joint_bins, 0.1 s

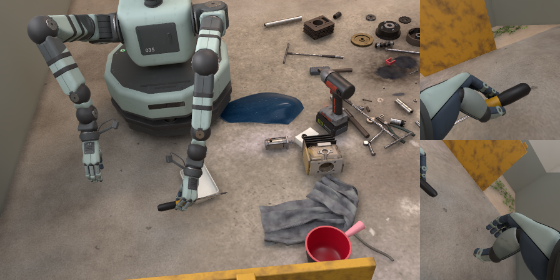R joints 130 24 18 111 18 23 -17, 552 -223 194, 9 0 -100, 100 0 9, 46, tips 13 10 104, 18 69 105, 3 69 105, -10 69 102. L joints 98 -8 7 72 -7 20 26, 629 27 69, 11 -50 -86, -99 -16 -4, 18, tips 13 -13 105, 20 -44 106, 6 -44 105, -8 -36 47. Torso joints 16. Camera 1550 200 1323, -70 -3 -72, 5 99 -9

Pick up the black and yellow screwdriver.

128 128 128 128 128 128 128 146 128 128 128 128 128 128 128 128 128 128 128 128 118 126 128 117 130 127 128 9 128 128 128 128 128 128 128 128 128 128 128 128 128
